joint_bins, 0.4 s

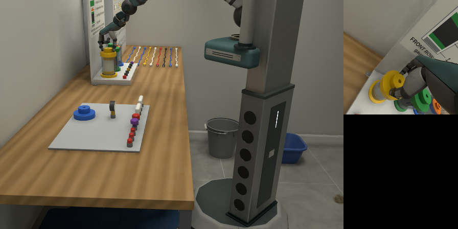R joints -31 44 87 11 0, 625 357 172, 0 0 -100, 86 52 0, 29, tips 16 16 125, 14 75 126, 7 44 70. Torso joints 727. Base. Camera -827 1379 518, 65 -67 -37, -71 -70 3

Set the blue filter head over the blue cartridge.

128 128 128 128 128 81 126 129 128 128 129 128 128 128 131 128 128 128 128
